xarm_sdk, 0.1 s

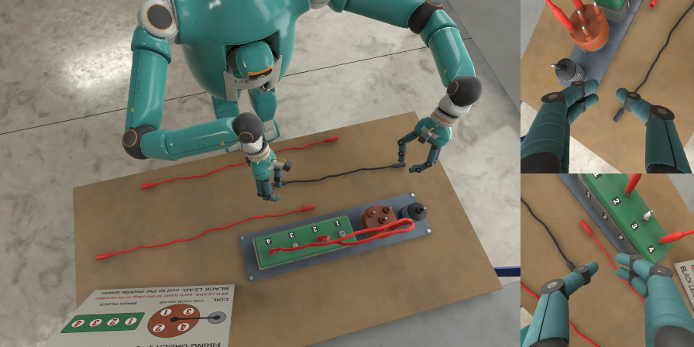R 526 -66 153, 45 18 -87, 72 -65 24, 25, tips 0 -22 145, 12 20 147, -12 20 147. L 579 334 163, 34 -35 -87, -91 -34 -22, 25, tips 0 22 145, 12 -20 147, -12 -20 146. Base. Camera 738 -191 951, -32 12 -94, 33 94 1
right.set_servo_cartesian([526.4, -65.5, 153.2, 164.9, -25.2, 54.2])
right.set_gripper_position(166)
right.move_thumb(0.0, -21.6, 145.4)
right.move_index(11.5, 20.2, 146.8)
right.move_middle(-11.5, 20.3, 146.7)
left.set_servo_cartesian([578.5, 334.0, 162.5, -165.9, -25.9, -75.7])
left.set_gripper_position(166)
left.move_thumb(0.0, 21.6, 145.4)
left.move_index(11.5, -20.3, 146.9)
left.move_middle(-11.5, -20.1, 146.3)
base.move(0.0, 0.0, 0.0)

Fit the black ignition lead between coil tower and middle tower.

right.set_servo_cartesian([511.5, -51.9, 141.2, 166.4, -17.3, 59.2])
right.set_gripper_position(168)
right.move_thumb(0.0, -21.3, 145.5)
right.move_middle(-11.5, 20.6, 147.0)
left.set_servo_cartesian([566.9, 348.8, 149.1, -167.2, -17.9, -80.2])
left.set_gripper_position(164)
left.move_thumb(0.0, 21.1, 145.4)
left.move_index(11.5, -20.4, 146.8)
left.move_middle(-11.5, -20.1, 146.2)
base.move(-0.1, -0.1, 0.0)
